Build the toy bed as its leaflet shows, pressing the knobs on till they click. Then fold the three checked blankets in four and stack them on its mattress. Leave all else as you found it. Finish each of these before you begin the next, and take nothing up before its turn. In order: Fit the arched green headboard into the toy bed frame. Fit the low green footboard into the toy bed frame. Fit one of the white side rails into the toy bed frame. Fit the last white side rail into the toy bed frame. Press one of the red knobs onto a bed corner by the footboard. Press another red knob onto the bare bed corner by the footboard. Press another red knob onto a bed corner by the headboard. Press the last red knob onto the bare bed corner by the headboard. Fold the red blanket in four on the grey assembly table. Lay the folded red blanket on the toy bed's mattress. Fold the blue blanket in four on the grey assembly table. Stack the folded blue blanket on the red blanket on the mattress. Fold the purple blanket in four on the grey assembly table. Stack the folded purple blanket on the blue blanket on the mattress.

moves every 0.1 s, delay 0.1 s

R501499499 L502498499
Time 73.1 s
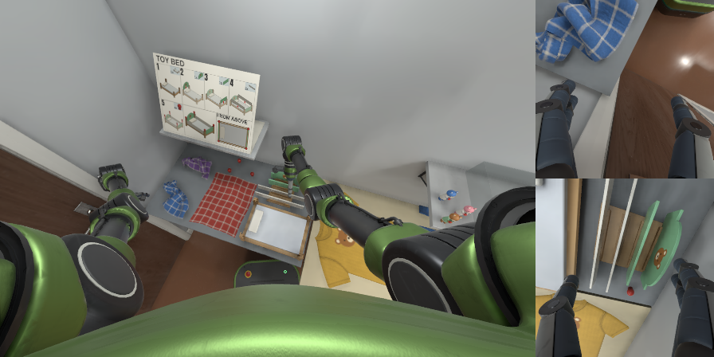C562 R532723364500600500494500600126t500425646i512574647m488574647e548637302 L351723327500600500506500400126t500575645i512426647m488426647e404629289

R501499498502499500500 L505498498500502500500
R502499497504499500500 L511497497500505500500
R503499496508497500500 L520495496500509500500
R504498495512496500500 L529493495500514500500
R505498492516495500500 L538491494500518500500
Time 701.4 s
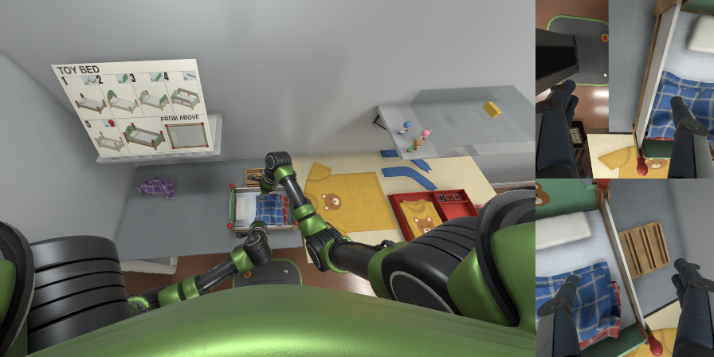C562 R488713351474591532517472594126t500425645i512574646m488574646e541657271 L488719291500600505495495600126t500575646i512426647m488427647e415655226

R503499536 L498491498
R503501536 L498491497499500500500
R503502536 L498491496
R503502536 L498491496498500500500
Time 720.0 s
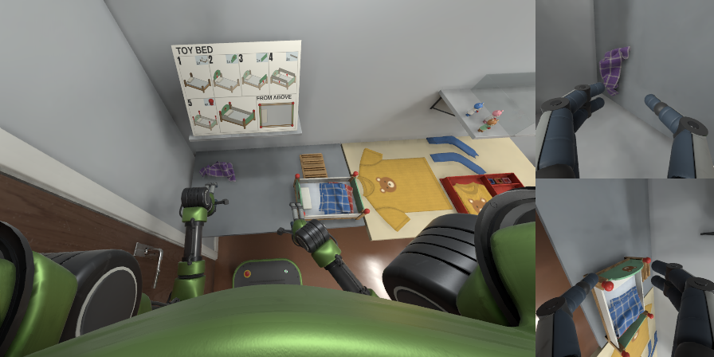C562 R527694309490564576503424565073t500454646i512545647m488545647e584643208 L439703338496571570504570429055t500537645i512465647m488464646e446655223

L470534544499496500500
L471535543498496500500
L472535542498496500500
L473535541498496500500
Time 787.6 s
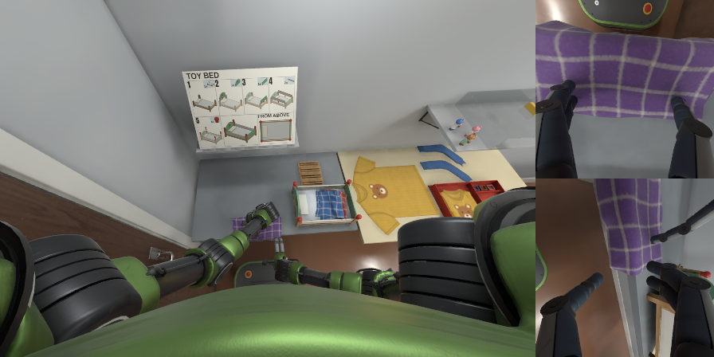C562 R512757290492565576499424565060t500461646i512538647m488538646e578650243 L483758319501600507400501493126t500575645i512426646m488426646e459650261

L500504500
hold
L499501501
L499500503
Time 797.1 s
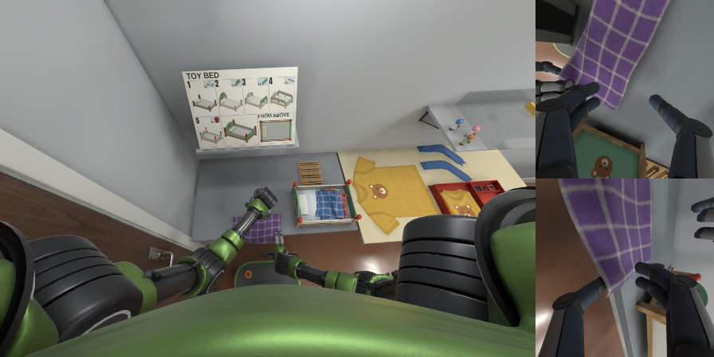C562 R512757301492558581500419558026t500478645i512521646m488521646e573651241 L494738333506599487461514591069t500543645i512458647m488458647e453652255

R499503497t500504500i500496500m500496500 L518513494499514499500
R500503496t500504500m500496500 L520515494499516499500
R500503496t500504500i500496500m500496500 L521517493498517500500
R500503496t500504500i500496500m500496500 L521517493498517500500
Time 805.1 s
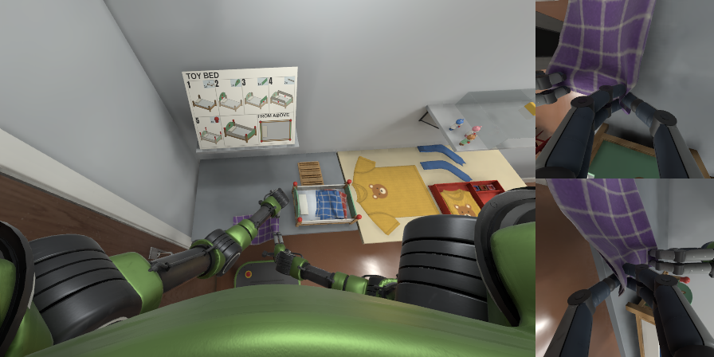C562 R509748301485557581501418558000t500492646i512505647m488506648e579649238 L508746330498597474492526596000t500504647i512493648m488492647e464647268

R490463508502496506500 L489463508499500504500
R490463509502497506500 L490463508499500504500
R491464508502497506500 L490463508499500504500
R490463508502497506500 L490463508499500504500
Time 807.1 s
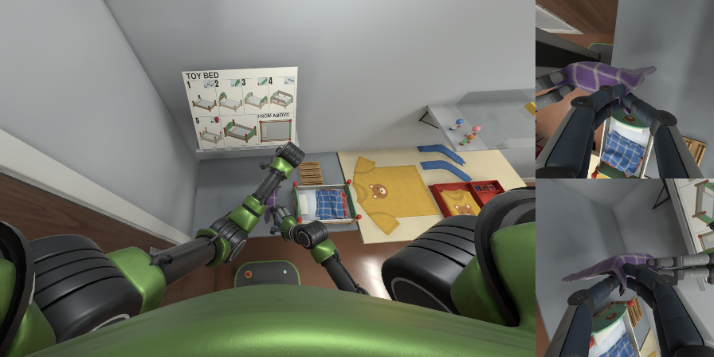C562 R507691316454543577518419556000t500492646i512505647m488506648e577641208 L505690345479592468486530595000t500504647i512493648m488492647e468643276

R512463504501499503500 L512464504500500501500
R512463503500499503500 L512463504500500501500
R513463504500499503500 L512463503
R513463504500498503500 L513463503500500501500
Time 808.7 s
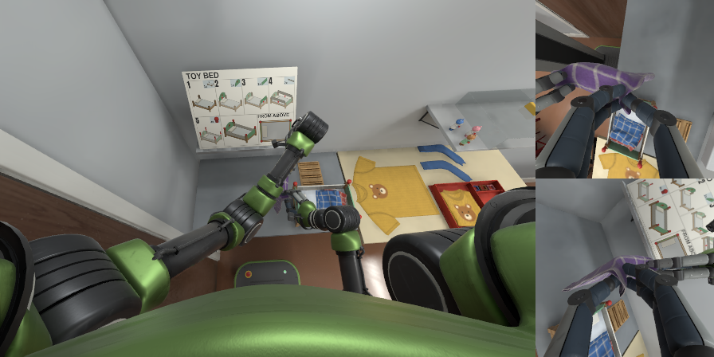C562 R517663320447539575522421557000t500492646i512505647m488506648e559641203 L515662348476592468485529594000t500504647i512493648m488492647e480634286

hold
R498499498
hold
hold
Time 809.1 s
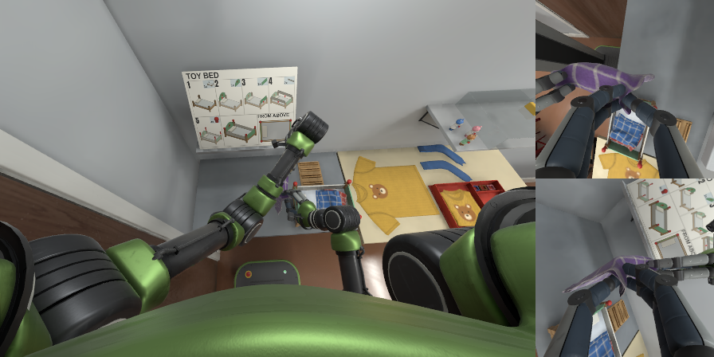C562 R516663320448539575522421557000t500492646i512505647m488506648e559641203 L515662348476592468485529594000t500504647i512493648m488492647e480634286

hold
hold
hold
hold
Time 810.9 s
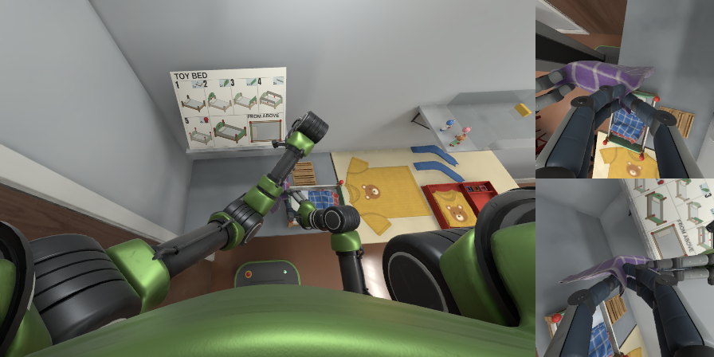C562 R523669323449539576523421556000t500492646i512505647m488506648e563647205 L523668351476592468487530595000t500504647i512493648m488492647e485639289

B500444501
B500440500
B500438500
B500436500
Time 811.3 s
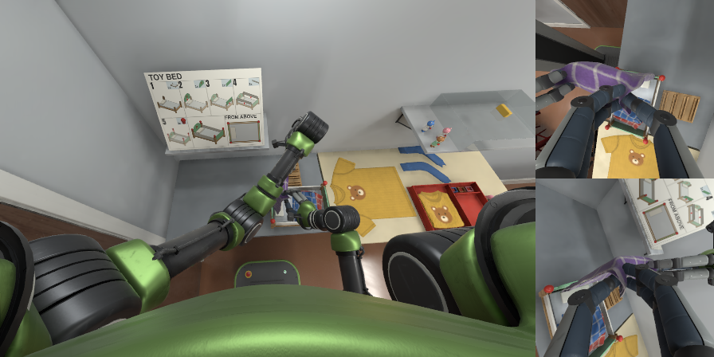C562 R517667320449539576523421556000t500492646i512505647m488506648e555645203 L517666349476592468487530595000t500504647i512493648m488492647e477637287

B501436501
B501437501
B500439500
B500443500
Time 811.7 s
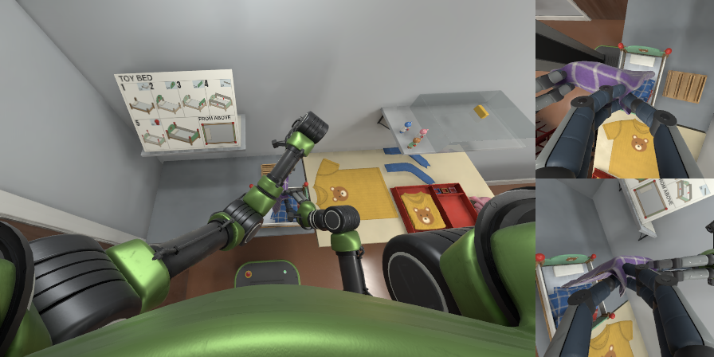C562 R519667325448539576523421557000t500492646i512505647m488506648e557645208 L518666353476592468486529595000t500504647i512493648m488492647e478638291

B500447501
B500454501
B500460500
B500468500
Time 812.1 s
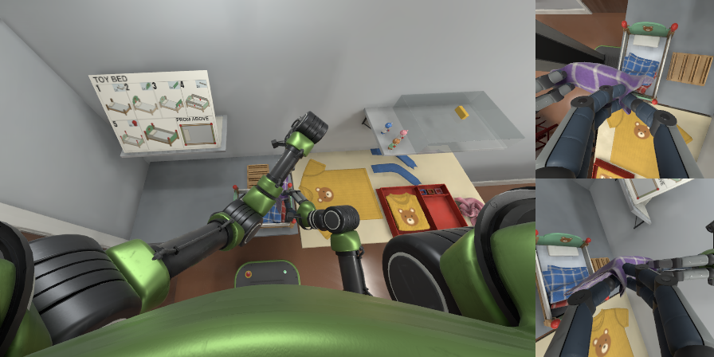C562 R517664317448539576523421557000t500492646i512505647m488506648e557642200 L517663346476592468486529595000t500504647i512493648m488492647e478635284

B500476500
B500485500
hold
hold
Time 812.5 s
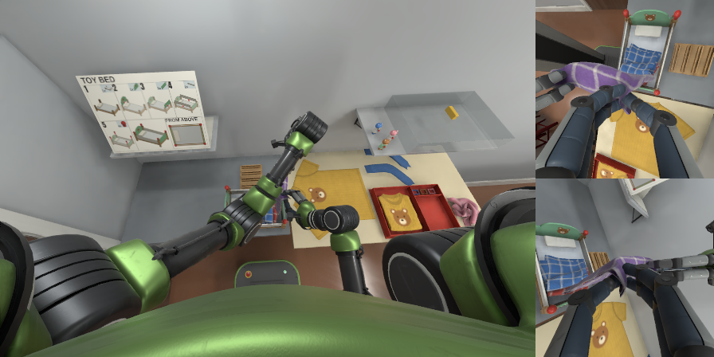C562 R518665319448539576523421557000t500492646i512505647m488506648e559643202 L517664348476592468486529595000t500504647i512493648m488492647e480636286

hold
B500499500
hold
hold
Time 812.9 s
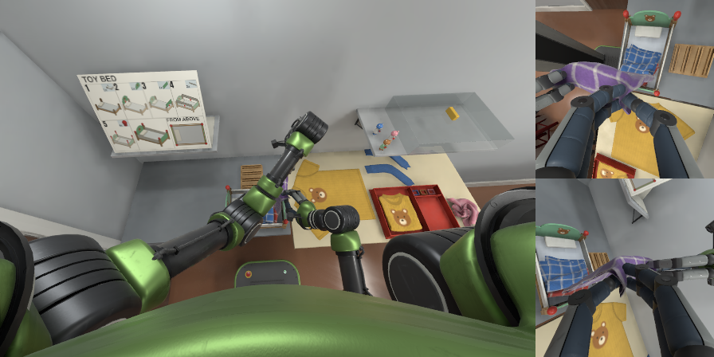C561 R520664321448539576523421556000t500492646i512505647m488506648e563643204 L519664350476592468486530595000t500504647i512493648m488492647e484635288

hold
hold
hold
hold
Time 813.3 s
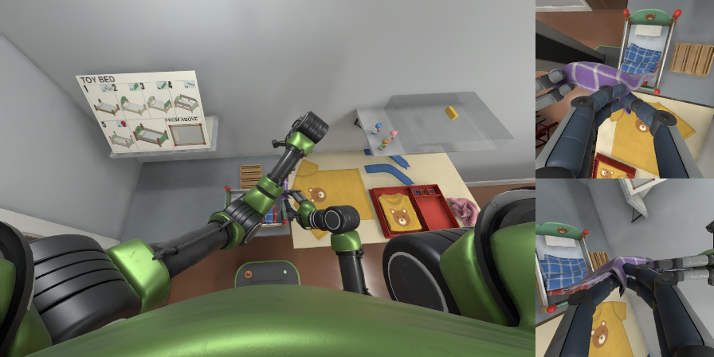C562 R518665319448539576523421557000t500492646i512505647m488506648e560643202 L518664348476592468486529595000t500504647i512493648m488492647e481635286

hold
hold
hold
hold
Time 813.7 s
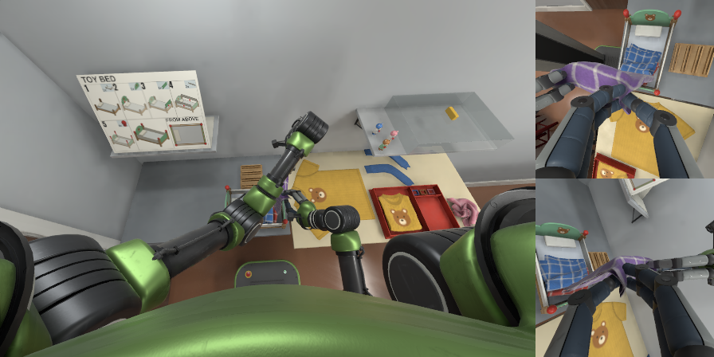C562 R519665319448539576523421557000t500492646i512505647m488506648e561643202 L518664348476592468486530595000t500504647i512493648m488492647e482635286

hold
hold
hold
hold
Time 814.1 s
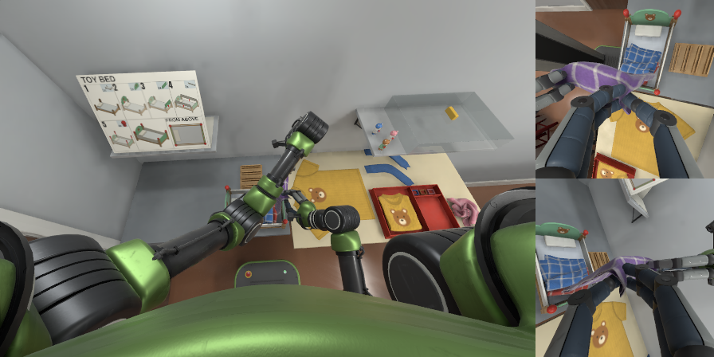C562 R518665319448539576523421557000t500492646i512505647m488506648e560643202 L518664348476592468486529595000t500504647i512493648m488492647e482635286

hold
hold
hold
hold
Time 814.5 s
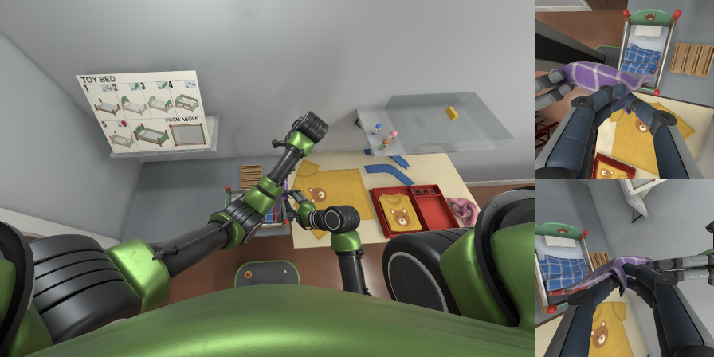C562 R519665319448539576523421557000t500492646i512505647m488506648e560643202 L518664348476592468486529595000t500504647i512493648m488492647e482635286

hold
hold
hold
hold
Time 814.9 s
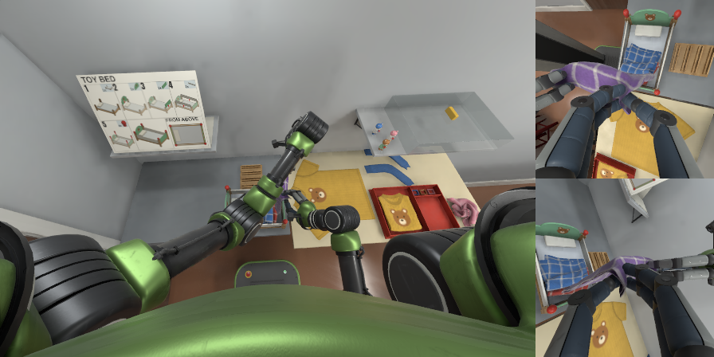C562 R518665319448539576523421557000t500492646i512505647m488506648e560643202 L518664348476592468486530595000t500504647i512493648m488492647e482635286

hold
hold
hold
hold
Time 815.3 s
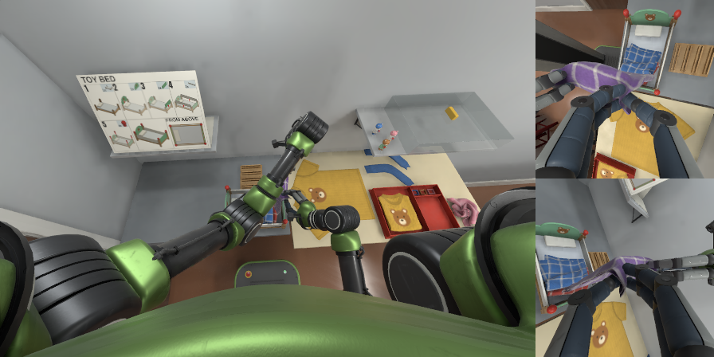C562 R518665319448539576523421557000t500492646i512505647m488506648e560643202 L518664348476592468486530595000t500504647i512493648m488492647e482635286

hold
hold
hold
hold
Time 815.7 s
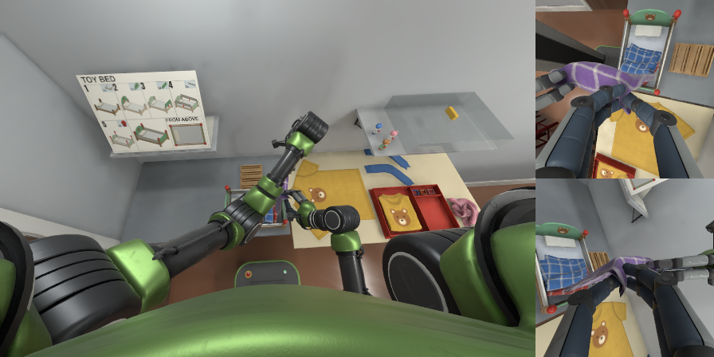C562 R518665319448539576523421557000t500492646i512505647m488506648e560643202 L518664348476592468486529595000t500504647i512493648m488492647e482635286

hold
hold
hold
hold
hold
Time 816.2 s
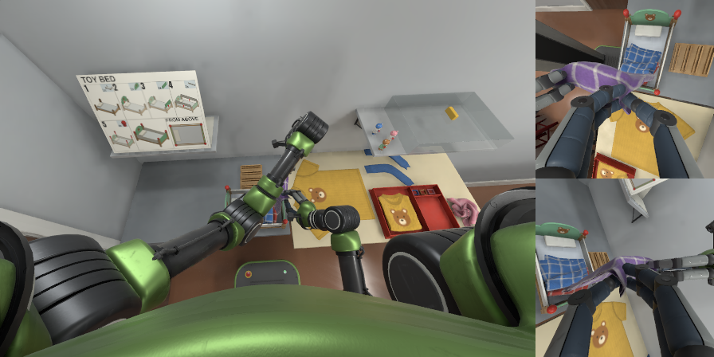C562 R518665319448539576523421557000t500492646i512505647m488506648e560643202 L518664348476592468486530595000t500504647i512493648m488492647e482635286

hold
R497502499 L498502499
R495504499 L496505499
R493509498 L494509499
R491512498 L493513499
R489515498 L492516498
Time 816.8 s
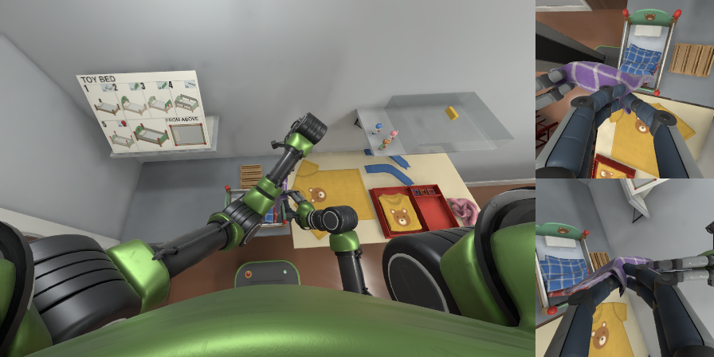C562 R517666319448539576523421556000t500492646i512505647m488506648e561643202 L517666348476592468486529595000t500504647i512493648m488492647e481636285

R487517498 L491519498
R487519498 L491521498
R488521498 L491522499
R491521498 L492522499
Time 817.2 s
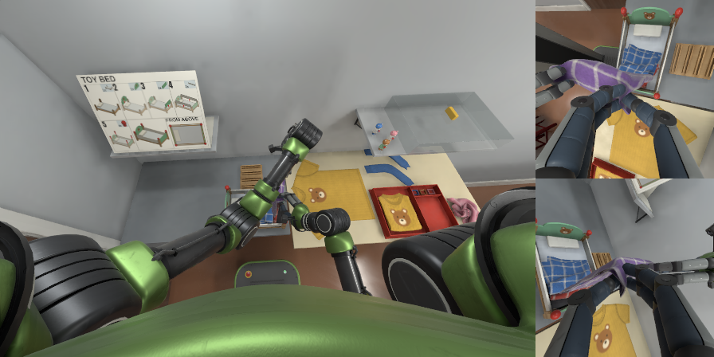C562 R514672319448539576523421556000t500492646i512505647m488506648e565643203 L515671348476592468486530595000t500504647i512493648m488492647e479638284

R492522498 L492522499
R490520498 L489519498
R487518498 L485516498
R482514498 L480512498
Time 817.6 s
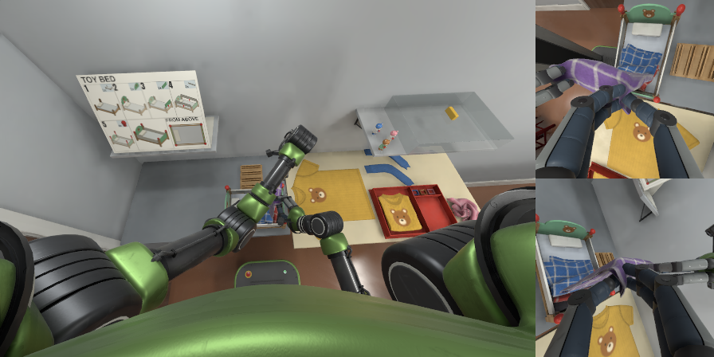C562 R511678319448539576523421556000t500492646i512505647m488506648e568643203 L512678348476592468486530594000t500504647i512493648m488492647e477640282

R479510498 L478509499
R477508498 L477506499
R477507498500500499500 L476506499
R477507498 L477507499
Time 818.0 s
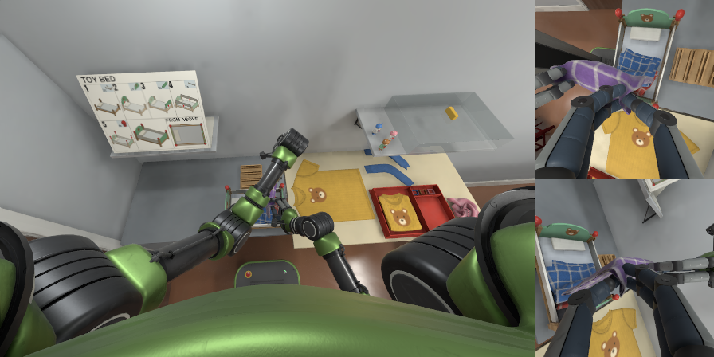C562 R505682319448539576523421556000t500492646i512505647m488506648e573644207 L506681348476592468486530595000t500504647i512493648m488492647e473642280

R477508498500501498500 L477508499
R478510498500501496500 L478510499
R479512498500502494500 L479512499
R479513499500502493500 L479514499
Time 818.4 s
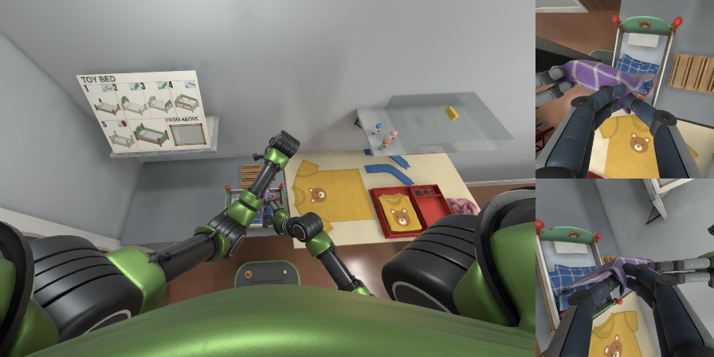C562 R499685319450541577521420556000t500492646i512505647m488506648e577645213 L499684348476592468486530595000t500504647i512493648m488492647e469644278

R479513499500503492500 L480514499
R479514498500503492500 L480514499
R480513498500503492500 L481514499
R482512498500503493500 L482512499
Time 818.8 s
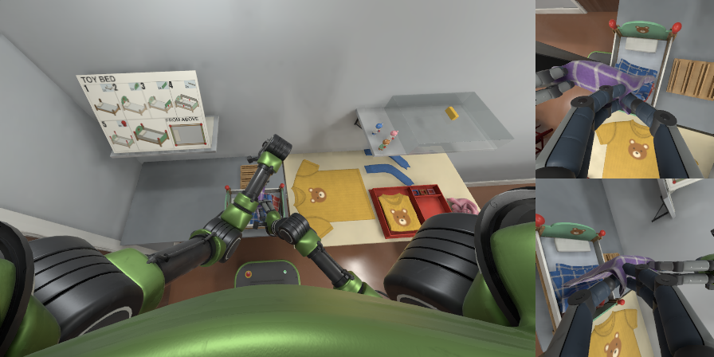C562 R493689319456545578516419556000t500492646i512505647m488506648e580648221 L493688348476592468486530595000t500504647i512493648m488492647e466646276

R484510499500503494500 L485510499
R487508499500502495500 L488508499
R491506499500501496500 L491506499
R494504499 L494504499
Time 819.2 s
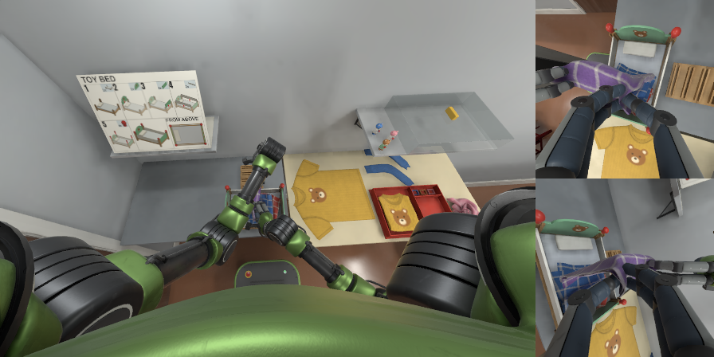C562 R488693319461547579513418555000t500492646i512505647m488506648e578650228 L489692348476592468486530595000t500504647i512493648m488492647e463647274

hold
hold
hold
hold
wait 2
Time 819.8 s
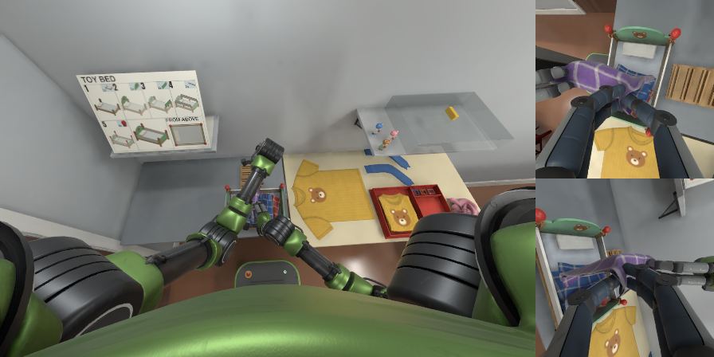C562 R487694319462548579511418555000t500492646i512505647m488506648e577651230 L488693348476592468486529595000t500504647i512493648m488492647e463648273

L499499499
hold
R500499498500501500500
L499499499
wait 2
R499500499
R499499499
R500497499 L500497499
R501494499 L501493499
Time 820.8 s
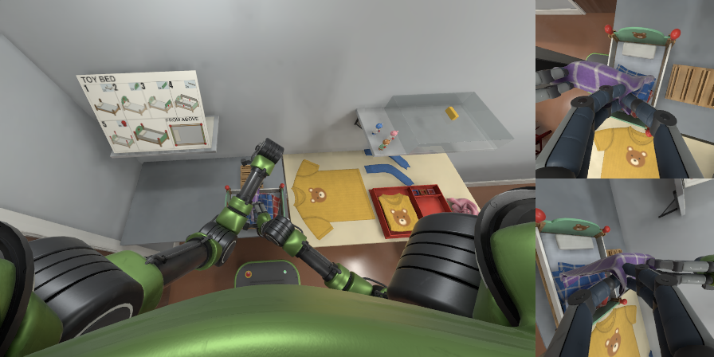C562 R487693319463548579512418555000t500492646i512505647m488506648e578651230 L488693348476592468486529595000t500504647i512493648m488492647e463648273

R503490498 L503488499
R504486498 L505484498
R505482498 L506481498
R506479498 L507479498
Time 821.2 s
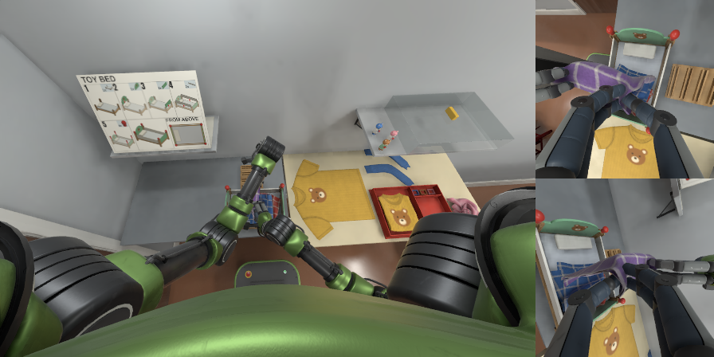C562 R488691319463548579512418555000t500492646i512505647m488506648e578650230 L489689347476592468486529595000t500504647i512493648m488492647e463647274

R508478499500499501500 L509478498
R510479499500499502500 L511479498
R514481499500498504500 L514481498
R516483499501497506500 L517484499
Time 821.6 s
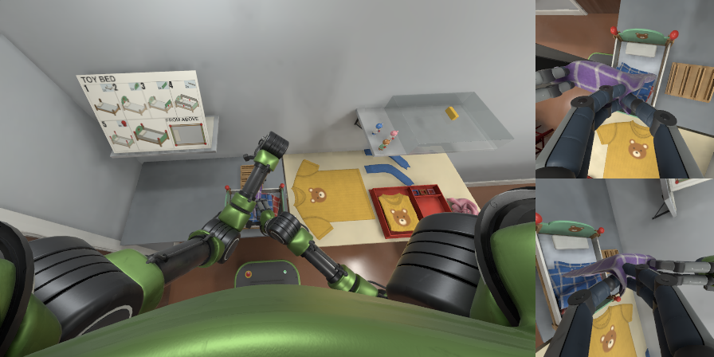C562 R491684319461548579512418556000t500492646i512505647m488506648e579650228 L492683347476592468486529595000t500504647i512493648m488492647e465646275

R519485498501497508500 L520485499
R520487499501496509500 L521486499
R520487499501496509500 L521486499
R520488499500497509500 L521487499
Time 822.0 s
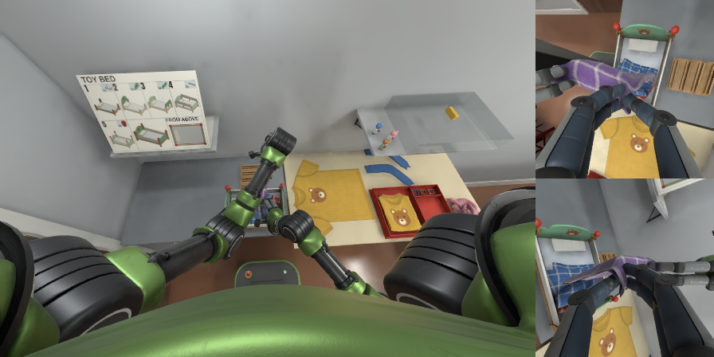C562 R497680318455544578517419556000t500492646i512505647m488506648e580647220 L498679347476592468486529595000t500504647i512493648m488492647e468645277

R520488499500497508500 L521489499
R521491499500498506500 L521491500
R521493499 L522494500
R522496499 L523496500
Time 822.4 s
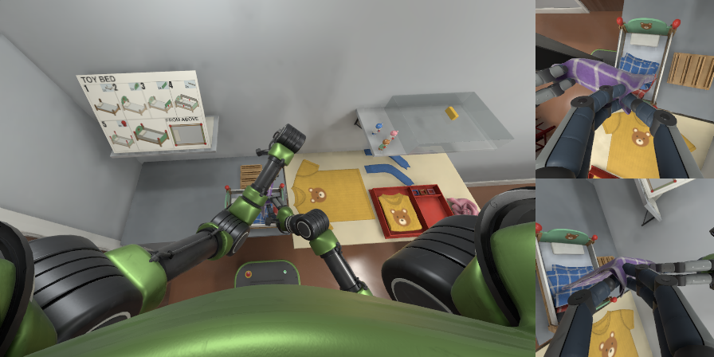C562 R503676319449540576522420557000t500492646i512505647m488506648e576645211 L504675347476592468486529595000t500504647i512493648m488492647e472642280

R523498499 L524497500
R523499500 L524498499
R523499500 L524499500
R521501500 L523500500
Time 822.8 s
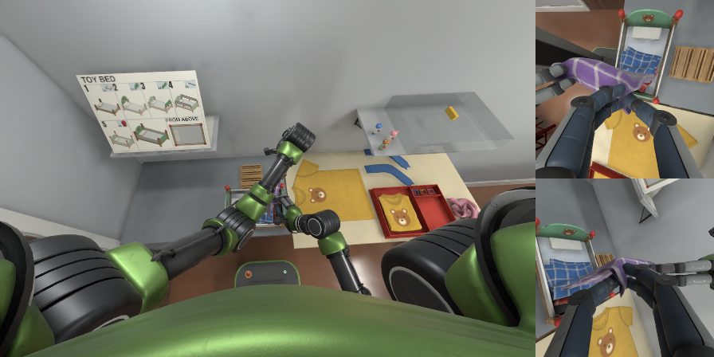C562 R510676319449540576522421557000t500492646i512505647m488506648e571643205 L512675348476592468486530595000t500504647i512493648m488492647e476640282

R517506500 L519506500
R511513499 L513512500
R506519499 L507518499
R501522498 L503521499
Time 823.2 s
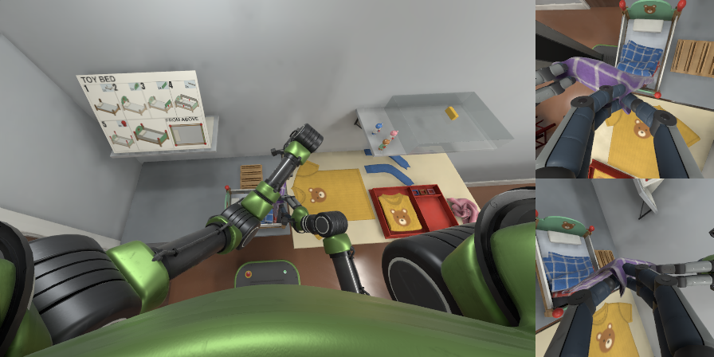C562 R515678319449540576522420556000t500492646i512505647m488506648e565643202 L517677348476591468486530594000t500504647i512493648m488492647e479638284

R498523498500500500500 L499522499
R495522498 L495523499
R491520498 L490521499
R487517498 L486519498
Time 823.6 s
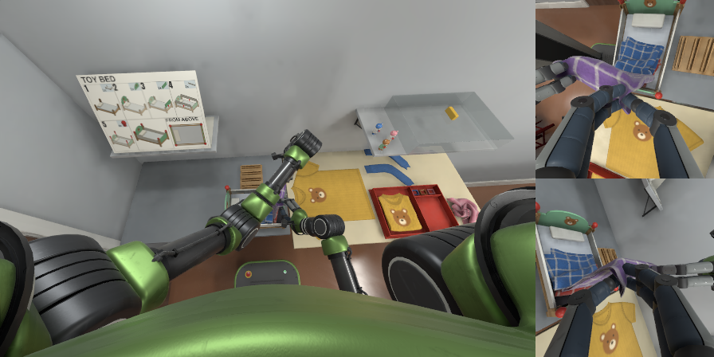C562 R515685319449540576522420556000t500492646i512505647m488506648e564643202 L518684348476592468486530594000t500504647i512493648m488492647e479638283

R485514498 L484515498
R485511498 L484511499
R488509498 L487509499
R490507499 L490507499
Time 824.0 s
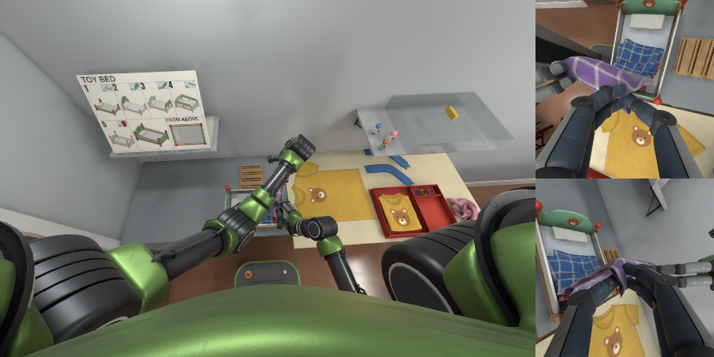C562 R511690319449540576522420556000t500492646i512505647m488506648e568643204 L513689348476592468486530594000t500504647i512493648m488492647e476640281

L494504499
L496501499
hold
hold
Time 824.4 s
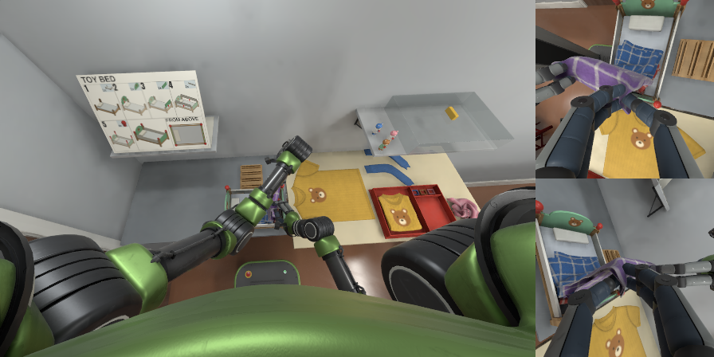C562 R509691319449540576522421556000t500492646i512505647m488506648e570644206 L512690348476592468486530595000t500504647i512493648m488492647e475641280

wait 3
R499499498
R498499498
hold
hold
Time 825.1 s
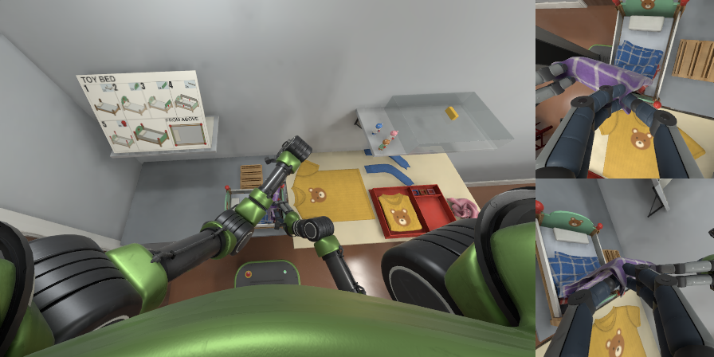C562 R509691319449540576522421556000t500492646i512505647m488506648e570644206 L511690348476592468486530595000t500504647i512493648m488492647e475641280

hold
hold
R497500499500500499500 L497500499
R495500499500501498500 L495500499
R492500498500501496500 L492500499
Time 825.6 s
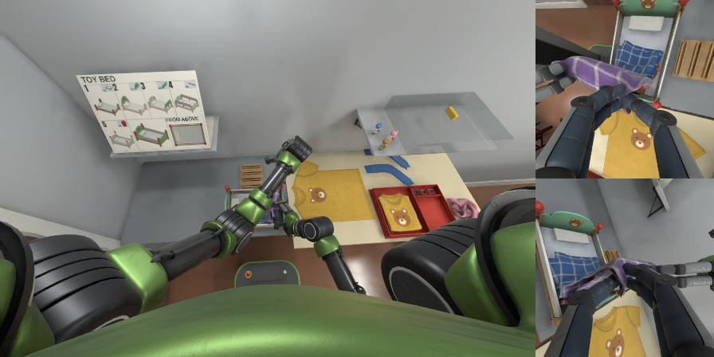C562 R509691319449540576522420556000t500492646i512505647m488506648e571644206 L511690348476592468486530595000t500504647i512493648m488492647e475641280

R490500498500502495500 L489500499
R487500498500502493500 L486500499
R485501499500503492500 L484501499
R484502499500503492500 L484502499
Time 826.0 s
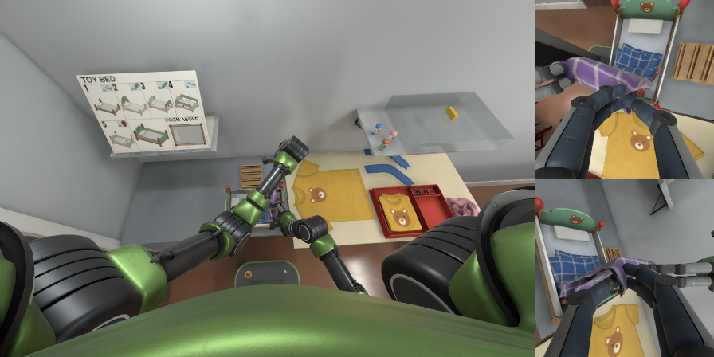C562 R506692319453543577519419556000t500492646i512505647m488506648e575644209 L508691348476592468486529595000t500504647i512493648m488492647e473642280

R485503499500504492500 L484504499
R487504498500503493500 L486505499
R488503498500503494500 L487505499
R490502498500502495500 L490503499
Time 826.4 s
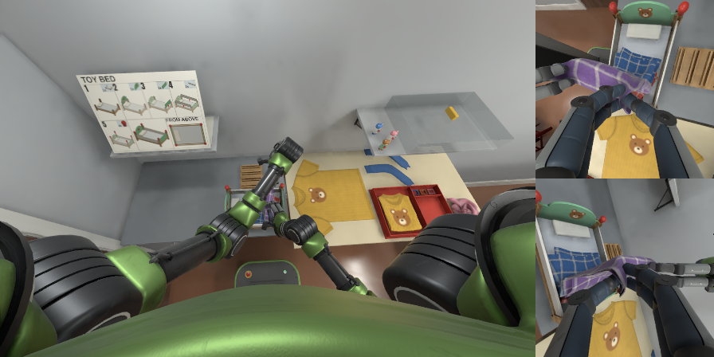C562 R502693319459546579514418556000t500492646i512505647m488506648e579646216 L504692348476592468486530595000t500504647i512493648m488492647e471644278

R492502499500502496500 L492502499
hold
hold
hold
